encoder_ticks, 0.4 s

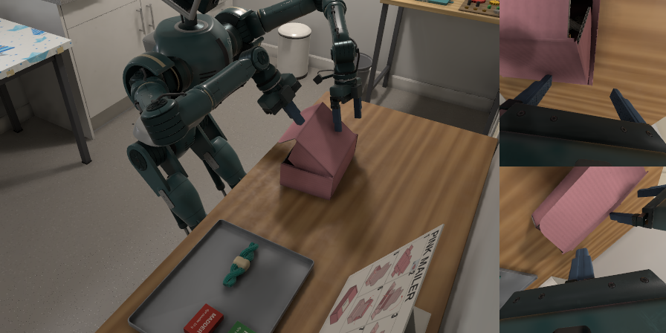R joints 108 42 -86 125 -102 77 -73, 440 -76 1011, 54 25 -80, 22 88 42, 0. L joints 120 33 -118 100 103 -61 54, 516 116 927, 26 -13 -96, 14 98 -10, 110. Torso joints 292. Base. Camera 872 -1025 1682, -41 66 -63, 85 53 0
3273,2529,1075,3475,893,2925,1218,0,3408,2421,701,3182,3220,1349,2662,110,292,0,0,2048

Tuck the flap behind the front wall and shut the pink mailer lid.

3250,2415,1094,3444,969,2905,1143,0,3409,2420,701,3182,3220,1349,2661,110,292,0,0,2048
